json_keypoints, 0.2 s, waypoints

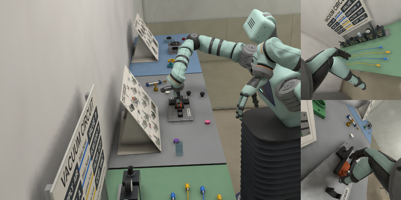R 486 -264 39, -12 2 -99, -17 -99 0, 61, tips 13 3 104, 20 78 105, 5 75 105. L 400 465 339, 0 0 -100, -82 -57 0, 81, tips 13 10 103, 18 -89 104, 3 -90 105. Base. Camera 828 1509 922, -10 -90 -43, -99 14 -7
{"right": {"points": [501.0, -266.2, 158.1, 492.9, -224.2, 38.8, 479.5, -304.2, 39.1], "thumb": [12.6, 2.8, 104.3], "index": [20.4, 77.6, 105.3], "middle": [5.3, 75.5, 105.2]}, "left": {"points": [400.0, 465.0, 459.3, 359.0, 435.8, 339.3, 441.3, 493.6, 339.2], "thumb": [12.8, 10.3, 103.3], "index": [17.8, -89.0, 104.3], "middle": [3.4, -89.5, 105.3]}, "base": [0.0, 0.0, 0.000]}

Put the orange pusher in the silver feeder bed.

{"right": {"points": [501.4, -266.1, 197.2, 493.2, -224.4, 77.9, 479.9, -303.7, 78.2], "thumb": [12.7, 2.6, 104.3], "index": [20.8, 76.7, 105.3], "middle": [5.2, 75.7, 105.2]}, "left": {"points": [399.9, 465.0, 459.4, 358.9, 435.8, 339.3, 441.3, 493.6, 339.4], "thumb": [12.7, 10.3, 103.3]}}
